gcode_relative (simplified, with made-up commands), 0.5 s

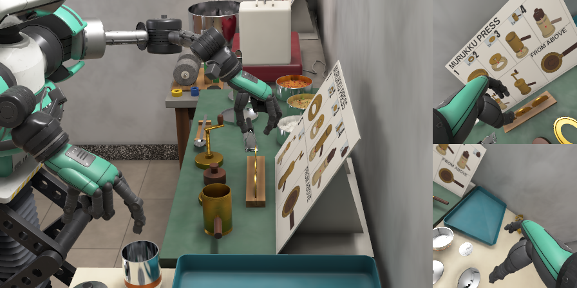R 416 -427 241, 0 0 -100, 100 0 0, 96, tips 15 -12 123, 24 105 124, 6 106 125, -10 40 66, -21 39 60. L 574 123 151, 0 0 -100, -99 -11 0, 37, tips 15 -20 124, 24 -70 126, 6 -74 125, -10 -40 66, -21 -39 60. Camera 792 -1240 803, -20 87 -45, 98 20 -4

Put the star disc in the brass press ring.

T2 G91 G1 X-2.8 Y2.8 Z-45.0 A0.0 B0.1 C1.6 S17.8
T2 M100 (thumb) 0.0 -5.6 0.0
T2 M100 (index) 0.1 3.0 0.1
T2 M100 (middle) 0.0 6.3 0.1
